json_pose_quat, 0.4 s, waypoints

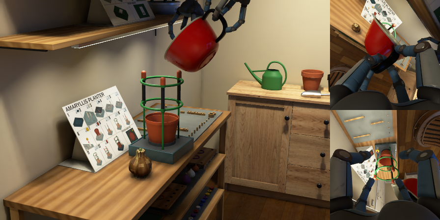R 852 -331 497, 5 25 -97, -57 80 18, 109, tips 0 -65 179, 64 0 179, 0 64 179, -64 0 179. L 634 -55 625, 61 -8 -78, 78 -10 62, 97, tips 0 49 177, 6 0 177, -1 -67 178, -6 0 177. Base. Camera 159 1659 775, 36 -89 -29, -93 -37 0
{"right": {"position": [0.852, -0.331, 0.497], "rotation": [0.060, -0.296, 0.946, 0.116], "gripper": 0.109, "thumb": [0.000, -0.065, 0.179], "index": [0.064, 0.000, 0.179], "middle": [0.000, 0.064, 0.179], "ring": [-0.064, 0.000, 0.179]}, "left": {"position": [0.634, -0.055, 0.625], "rotation": [0.248, 0.709, 0.624, 0.215], "gripper": 0.097, "thumb": [0.000, 0.049, 0.177], "index": [0.006, 0.000, 0.177], "middle": [-0.001, -0.067, 0.178], "ring": [-0.006, 0.000, 0.177]}, "base": [0.000, 0.000, 0.000]}

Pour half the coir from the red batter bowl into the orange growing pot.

{"right": {"position": [0.852, -0.330, 0.498], "rotation": [0.060, -0.296, 0.946, 0.115], "thumb": [0.000, -0.064, 0.179]}, "left": {"position": [0.637, -0.064, 0.593], "rotation": [0.241, 0.697, 0.640, 0.217], "gripper": 0.082, "thumb": [0.000, 0.012, 0.159], "index": [-0.043, 0.000, 0.126], "middle": [-0.001, -0.002, 0.149], "ring": [0.043, 0.000, 0.125]}, "base": [0.000, 0.000, 0.001]}
